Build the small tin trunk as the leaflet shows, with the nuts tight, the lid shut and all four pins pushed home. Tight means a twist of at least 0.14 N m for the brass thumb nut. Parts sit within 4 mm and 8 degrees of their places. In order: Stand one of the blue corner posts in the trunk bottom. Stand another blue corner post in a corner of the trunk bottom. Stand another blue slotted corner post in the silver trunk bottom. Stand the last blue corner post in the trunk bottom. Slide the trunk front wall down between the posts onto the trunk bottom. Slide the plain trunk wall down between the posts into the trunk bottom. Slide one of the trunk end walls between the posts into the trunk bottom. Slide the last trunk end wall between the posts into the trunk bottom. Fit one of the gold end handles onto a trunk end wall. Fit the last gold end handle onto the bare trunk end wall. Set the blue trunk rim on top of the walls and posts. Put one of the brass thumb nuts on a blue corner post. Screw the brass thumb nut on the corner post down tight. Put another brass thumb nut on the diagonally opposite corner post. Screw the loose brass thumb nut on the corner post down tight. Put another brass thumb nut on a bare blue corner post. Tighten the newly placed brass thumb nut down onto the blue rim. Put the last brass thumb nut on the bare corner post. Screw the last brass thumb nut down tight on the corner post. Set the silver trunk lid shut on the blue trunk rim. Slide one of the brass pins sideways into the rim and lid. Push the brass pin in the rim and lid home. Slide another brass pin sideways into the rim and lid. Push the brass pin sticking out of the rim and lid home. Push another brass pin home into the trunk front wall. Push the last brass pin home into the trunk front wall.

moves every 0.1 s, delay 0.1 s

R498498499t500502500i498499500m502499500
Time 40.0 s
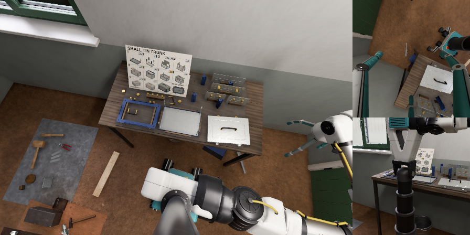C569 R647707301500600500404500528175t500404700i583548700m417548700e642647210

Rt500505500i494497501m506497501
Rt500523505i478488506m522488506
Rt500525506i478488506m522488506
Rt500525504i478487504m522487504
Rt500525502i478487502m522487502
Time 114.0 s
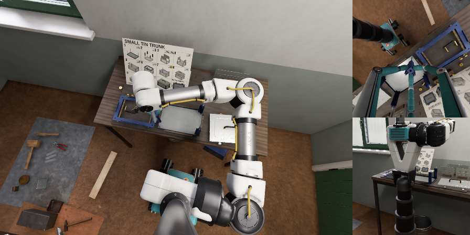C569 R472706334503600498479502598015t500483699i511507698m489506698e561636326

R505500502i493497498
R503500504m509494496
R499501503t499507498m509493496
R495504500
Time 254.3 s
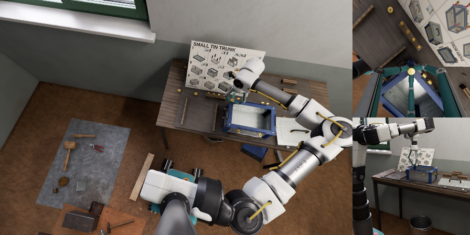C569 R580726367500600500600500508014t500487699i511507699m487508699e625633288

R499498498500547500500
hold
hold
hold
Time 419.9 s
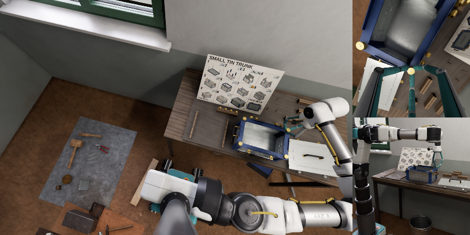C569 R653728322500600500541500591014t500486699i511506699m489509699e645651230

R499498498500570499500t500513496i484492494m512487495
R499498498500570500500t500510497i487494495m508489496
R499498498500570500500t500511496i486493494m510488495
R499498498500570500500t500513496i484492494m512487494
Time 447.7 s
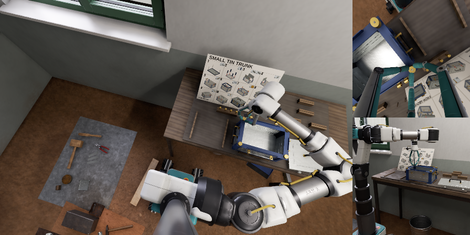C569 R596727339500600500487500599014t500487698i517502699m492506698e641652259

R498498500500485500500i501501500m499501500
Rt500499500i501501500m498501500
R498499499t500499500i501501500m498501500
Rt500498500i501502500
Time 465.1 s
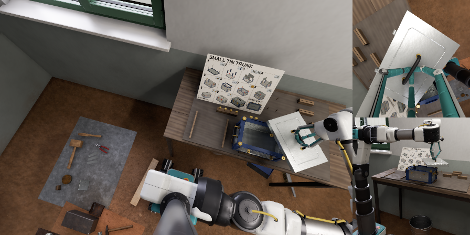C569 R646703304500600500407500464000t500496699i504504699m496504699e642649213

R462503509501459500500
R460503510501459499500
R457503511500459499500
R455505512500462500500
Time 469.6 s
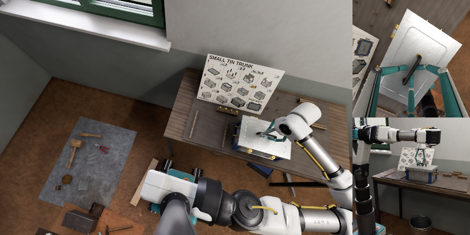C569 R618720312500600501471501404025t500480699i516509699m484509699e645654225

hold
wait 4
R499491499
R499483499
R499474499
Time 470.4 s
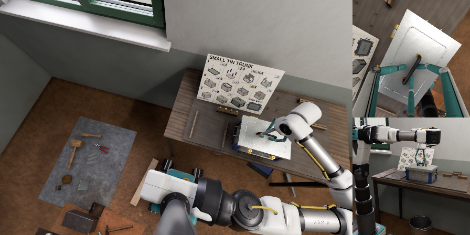C569 R618719312500600501471501404029t500479699i517510699m482510699e645653225

R498470499
R498470499
R498474500
R499483499
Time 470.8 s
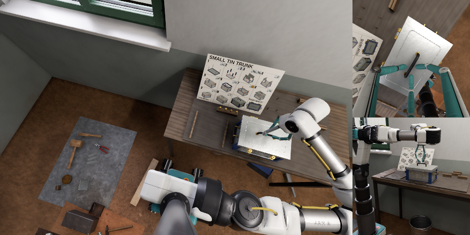C569 R618710312500600501471501404029t500479699i518510699m482510699e645652225

hold
hold
R498499499
hold
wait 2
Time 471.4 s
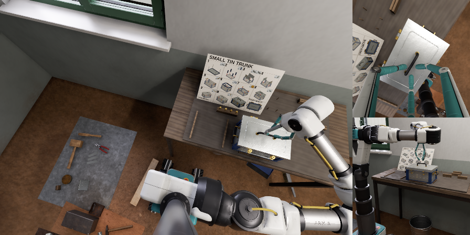C569 R618707312500600501471501404029t500479699i518510699m482510699e645652226

B498503500
B493512500
B488521500
B488522500
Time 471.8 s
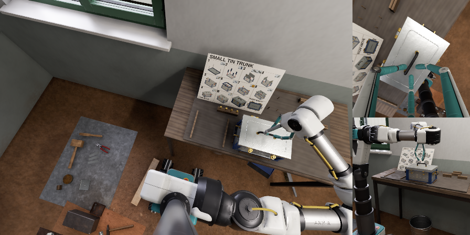C569 R616708312500600501471501404029t500479699i518510699m482510699e643652227

B493513500
hold
hold
hold
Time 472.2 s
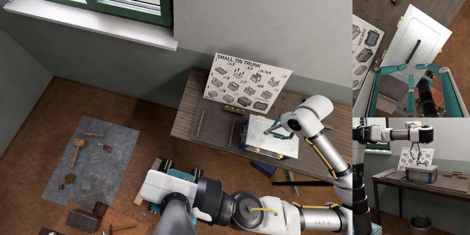C569 R619706312501600501471501404029t500479699i518510699m482510699e648652225

hold
hold
R495497501500500499500
hold
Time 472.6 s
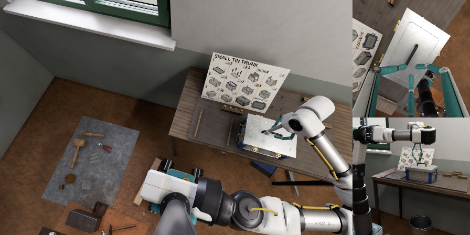C569 R618707312500600501471501404029t500479699i518510699m482510699e644651226

hold
hold
hold
hold
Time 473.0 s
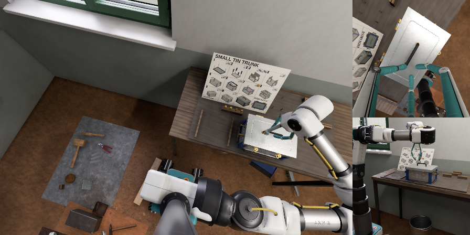C569 R618707312501600501471501404029t500479699i518510699m482510699e645652226

R495495505t500501500i500499500m501500500
R490493511500500501500t500504499i495497499m505497499
R482496521501500503500t500501500i499500500m501500500
R476504529501500505500t500503500i495497499m505497499
R471512537502501507500t500499501i502501501m498501501
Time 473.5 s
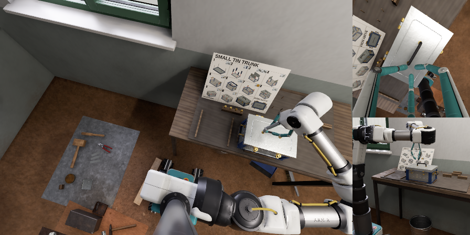C569 R615706316499600501471501404023t500481699i515509699m485509699e645652231

R468517542502502509500
R465520545502502511500
R464521546502502513500
R464522547503501513500
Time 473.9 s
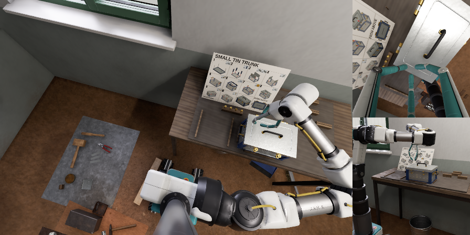C569 R604711330489599503469499405026t500481700i516510700m483510700e644656244

R464521547503501513500e492515533
R464521547503502513500e490515534
R464521547503502513500
R465525545503502511500
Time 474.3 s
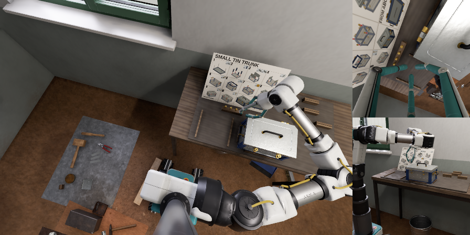C569 R591719346473596505468496405026t500481700i517510700m483510700e641662257

R468528542502501509500
R473530534502501506500
R480530525502501504500
R487527514
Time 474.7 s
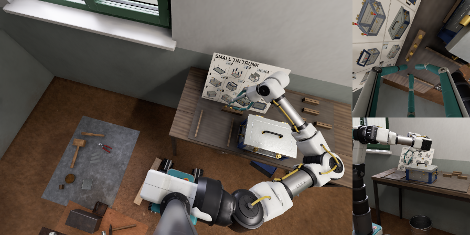C569 R579728361462592507467494406026t500481700i517510700m483510700e636669269

R493522505501500501500
R497513501
R499506499
hold
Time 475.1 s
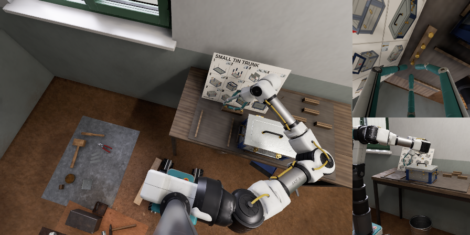C569 R576737365460591508467494406026t500481700i517510700m483510700e634673272

hold
hold
R498507499
R498516499501500499500
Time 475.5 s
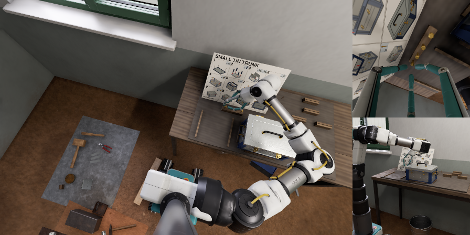C569 R576737365460591508467494406026t500481700i517510700m483510700e634674272

R498520499
R499517499
R499510499
Re501499499
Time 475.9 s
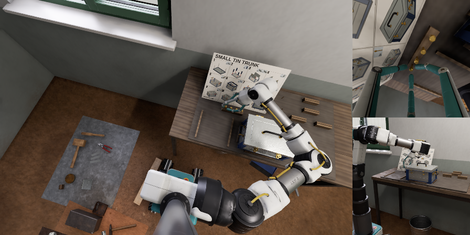C569 R576744365461592509467495406026t500481700i517510700m483510700e633676271

hold
hold
hold
Rt500503500i497498500m503498500
Rt500505500i495497500m505497500
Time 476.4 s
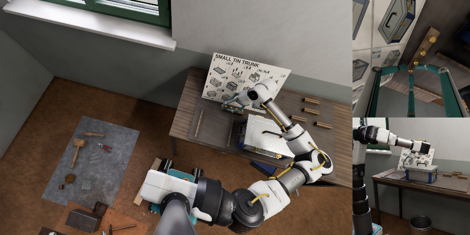C569 R576744365461592509467495406026t500481700i517510700m483510700e633676271

Rt500505500
Rt500505500i495497500m505497500
Rt500505500i495497500m505497500
Rt500505500i495497500m505497500
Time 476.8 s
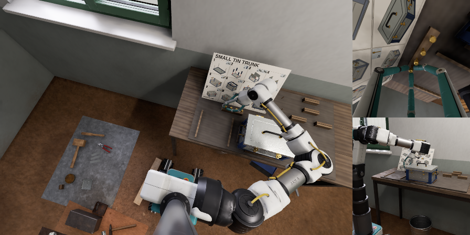C569 R576744365461592509467495406014t500487700i511507700m488507700e633676271

Rt500502499i498499499m502499499
Rt500505497i493496496m507496496
Rt500509496i489493494m512493494
Rt500508497m511494495
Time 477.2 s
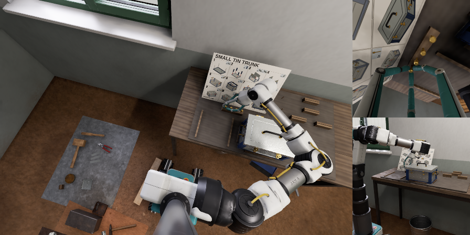C569 R576744365461592509467495406009t500489699i509505700m490506700e633676271

Ri490494496m510494496
hold
hold
R498488499
R498477499
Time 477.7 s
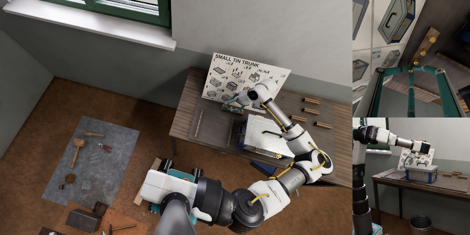C569 R576744365461592509467495406008t500489699i509505699m491505699e633676271

R499462499499500498500
R499453499497500495500
R502447498492501488500
R504447496488501481500
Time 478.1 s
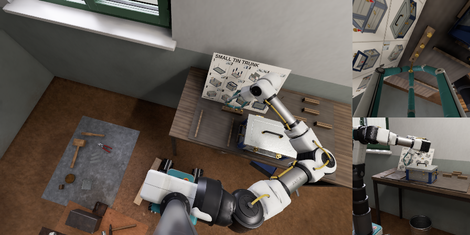C569 R577732365464593507467495406008t500489699i508505699m491505699e634672272

R506454494484501473500e481465543
R507463493482500469500m509493497e475458548
R508472493481500466500e469448550
R508478493481501464500e465442546
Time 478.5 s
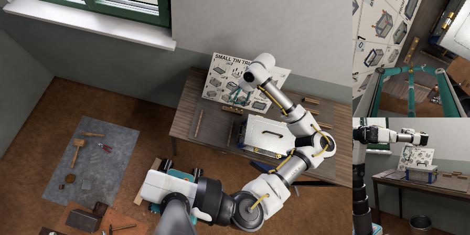C569 R581718362494599490463488408008t500489699i508505699m491505699e628660286

R508482493482501463500
R508486492483501463500
R508492491483500463500e444448541
R510497491484500464500e438444538
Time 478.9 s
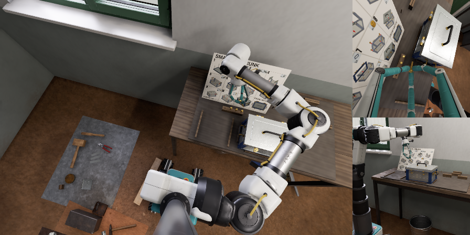C569 R588711358536588469457486411008t500489699i508505699m491505699e615644302

R512502491486500465500e439460534
R512512490487500468500e444489530
R511526491489499473500e451511528
R509535494491499477500e456524525
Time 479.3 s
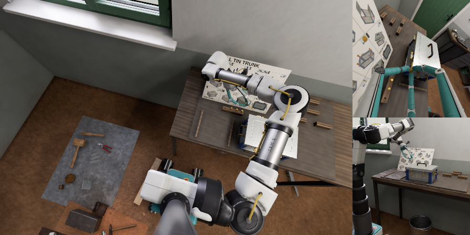C569 R594712354567560455452489413008t500489699i508505699m491505699e594629314

R505539495494499483500e468533519
R502536496496499488500e476533514
R503527495498499493500
R505517494
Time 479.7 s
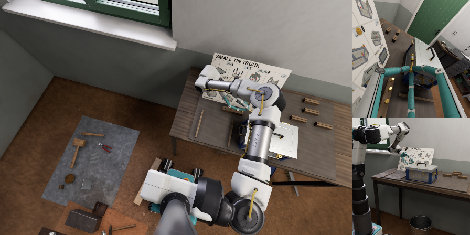C569 R598723352577542452450493413008t500489699i508505699m491505699e581638321

hold
R502502496
Ri491494497m509493496
hold
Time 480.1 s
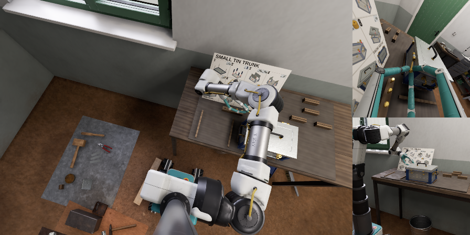C569 R599727351578540452451493413008t500489699i508505699m491505699e581642322

hold
hold
hold
R499500499499500498500
R499502497497499494500e487508505
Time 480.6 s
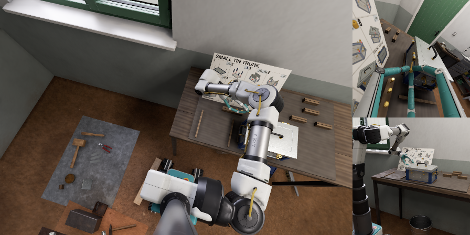C569 R599727351578540452451493413008t500489699i508505699m491505699e581642322

R500504495494498491500e478511508
R500504494494498490500e476510508
R501502495496498493500e484506505
R502500496e494503502
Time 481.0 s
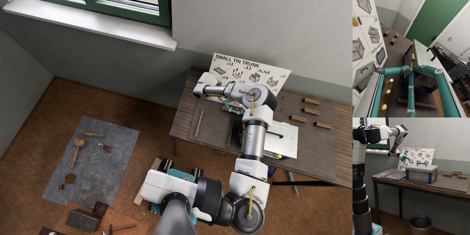C569 R600728349582531452452493413008t500489699i508505699m491505699e575644324

R502499497e499499500
R502499497e500499500
R501499498e502500499
R501498498
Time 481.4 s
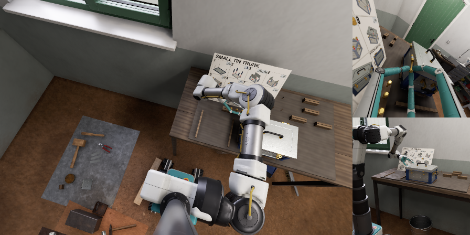C569 R601728349583528452452493412008t500489699i508505699m491505699e574644324

R502498498
hold
R502498498
R502498498i492493496m510493495
